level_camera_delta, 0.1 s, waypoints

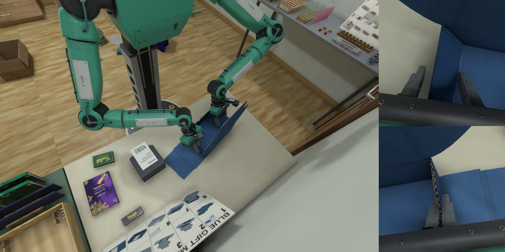R 115 792 337, 41 83 -37, -67 0 -74, 3. L 246 773 509, 32 92 -22, -65 4 -76, 56. Base. Camera 1613, 8 86 51, 100 -9 0

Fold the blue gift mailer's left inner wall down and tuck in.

R500500500499500499497 L500500500500500501499 B500500500
